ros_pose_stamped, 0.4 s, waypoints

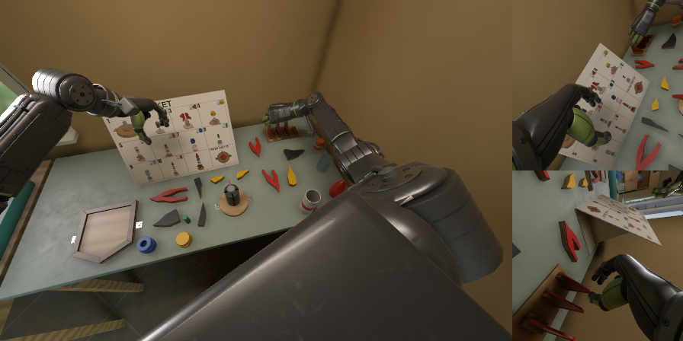R 586 -461 94, 66 -12 -74, 26 96 8, 22, tips 15 28 124, 23 65 126, 6 65 126, -10 40 66, -21 39 60. L 584 -22 274, 0 0 -100, -62 79 0, 62, tips 15 -8 125, 24 -85 126, 7 -85 126, -10 -40 66, -22 -39 60. Base. Camera 83 -42 675, 46 -31 -83, -56 -83 0
right_pose: {position: {x: 0.5856, y: -0.4606, z: 0.0937}, orientation: {x: 0.136, y: 0.923, z: -0.012, w: 0.359}}
right_gripper: {position: 0.0219}
right_thumb: {thumb_x: 0.0149, thumb_y: 0.0284, thumb_z: 0.1245}
right_index: {index_x: 0.0234, index_y: 0.0655, index_z: 0.1256}
right_middle: {middle_x: 0.0062, middle_y: 0.0652, middle_z: 0.1256}
right_ring: {ring_x: -0.0101, ring_y: 0.0399, ring_z: 0.0661}
right_little: {little_x: -0.0214, little_y: 0.0389, little_z: 0.0595}
left_pose: {position: {x: 0.5839, y: -0.0225, z: 0.2743}, orientation: {x: 0.325, y: -0.946, z: -0.001, w: 0.001}}
left_gripper: {position: 0.0619}
left_thumb: {thumb_x: 0.0151, thumb_y: -0.0082, thumb_z: 0.1247}
left_index: {index_x: 0.0241, index_y: -0.0851, index_z: 0.1257}
left_middle: {middle_x: 0.0067, middle_y: -0.0852, middle_z: 0.1257}
left_ring: {ring_x: -0.0097, ring_y: -0.0402, ring_z: 0.0658}
left_little: {little_x: -0.0216, little_y: -0.0387, little_z: 0.0596}
base: {forward: 0.0000, left: 0.0000, turn_left: 0.000}

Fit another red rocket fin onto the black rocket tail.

right_pose: {position: {x: 0.5848, y: -0.4609, z: 0.0459}, orientation: {x: 0.140, y: 0.923, z: -0.013, w: 0.358}}
right_gripper: {position: 0.0218}
right_thumb: {thumb_x: 0.0148, thumb_y: 0.0285, thumb_z: 0.1245}
right_middle: {middle_x: 0.0062, middle_y: 0.0659, middle_z: 0.1256}
right_ring: {ring_x: -0.0101, ring_y: 0.0398, ring_z: 0.0662}
right_little: {little_x: -0.0206, little_y: 0.0390, little_z: 0.0596}
left_pose: {position: {x: 0.5840, y: -0.0222, z: 0.2733}, orientation: {x: 0.325, y: -0.946, z: -0.001, w: 0.002}}
left_gripper: {position: 0.0622}
left_thumb: {thumb_x: 0.0151, thumb_y: -0.0083, thumb_z: 0.1247}
left_middle: {middle_x: 0.0066, middle_y: -0.0861, middle_z: 0.1257}
left_ring: {ring_x: -0.0097, ring_y: -0.0402, ring_z: 0.0656}
left_little: {little_x: -0.0210, little_y: -0.0387, little_z: 0.0591}
